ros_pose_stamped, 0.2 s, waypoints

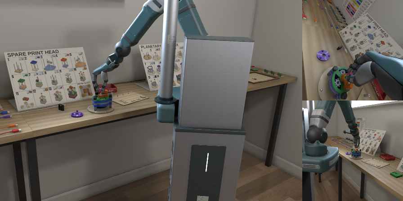R 235 487 112, 0 0 -100, 37 93 0, 7, tips 16 36 124, 24 57 125, 6 58 125. Base. Camera -1191 221 558, 94 1 -33, 2 -100 4
pose: {position: {x: 0.2355, y: 0.4872, z: 0.1118}, orientation: {x: -0.189, y: -0.982, z: -0.001, w: 0.002}}
gripper: {position: 0.0066}
thumb: {thumb_x: 0.0159, thumb_y: 0.0360, thumb_z: 0.1237}
index: {index_x: 0.0238, index_y: 0.0570, index_z: 0.1251}
middle: {middle_x: 0.0061, middle_y: 0.0582, middle_z: 0.1247}
base: {forward: 0.0000, left: 0.0000, turn_left: 0.000}

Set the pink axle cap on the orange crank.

pose: {position: {x: 0.2365, y: 0.4870, z: 0.1059}, orientation: {x: -0.187, y: -0.982, z: 0.000, w: 0.003}}
gripper: {position: 0.0000}
thumb: {thumb_x: 0.0175, thumb_y: 0.0523, thumb_z: 0.1177}
index: {index_x: 0.0220, index_y: 0.0490, index_z: 0.1221}
middle: {middle_x: 0.0058, middle_y: 0.0500, middle_z: 0.1209}
